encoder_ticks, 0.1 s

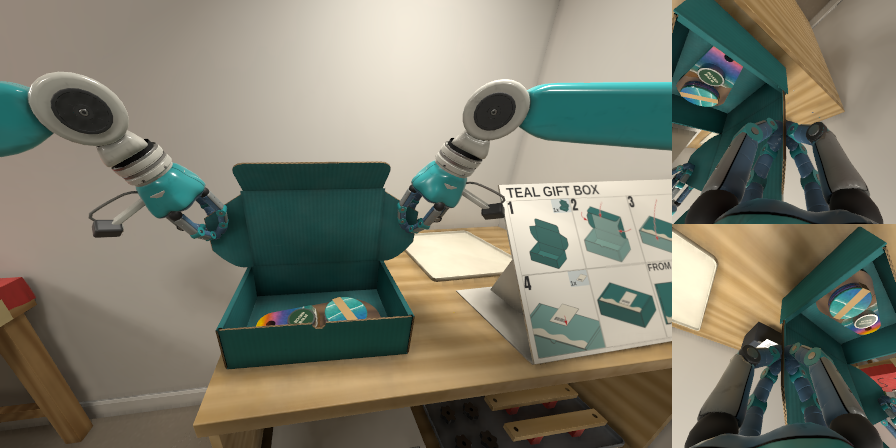R joints 59 51 -54 98 67 -69 -32, 555 -189 189, 38 27 -89, -1 96 29, 2, tips 0 -8 123, 7 0 123, 0 7 123, -8 0 122. L joints 53 46 -45 99 60 -71 -34, 557 168 192, 42 -32 -85, 4 94 -33, 2, tips 0 7 123, 7 0 123, 0 -8 122, -7 0 123. Torso joints 559. Base. Camera 169 -9 343, 93 -9 -35, -10 -100 0
2720,2624,1433,3157,2811,1262,1687,2,0,-8,123,7,0,123,0,7,123,-8,0,122,2651,2566,1532,3174,2733,1236,1666,2,0,7,123,7,0,123,0,-8,122,-7,0,123,559,0,0,2048

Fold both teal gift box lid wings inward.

2698,2608,1425,3245,2663,1223,1947,0,0,9,112,-17,-1,105,0,-17,105,15,-1,106,2625,2540,1519,3259,2576,1187,1908,0,0,-9,112,-16,2,107,-1,14,106,17,1,106,559,0,0,2048
